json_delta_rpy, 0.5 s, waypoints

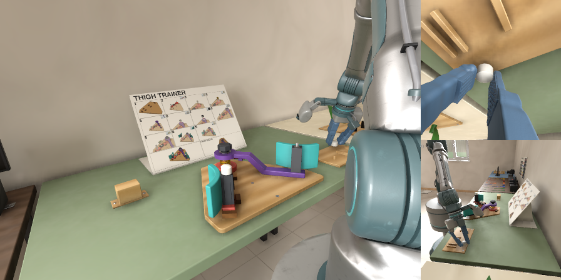R 550 -398 32, 39 -11 -91, 46 88 9, 22. Base. Camera -110 261 321, 93 -24 -29, -27 -96 -7

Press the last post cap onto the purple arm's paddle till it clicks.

{"arm": {"position": {"x": -34.4, "y": 61.8, "z": 90.0}, "rotation": {"roll": 0.1, "pitch": -0.3, "yaw": -0.3}, "grip": 0.00}, "base": {"forward": 0.1, "left": -0.6, "turn_left": 0.0}}
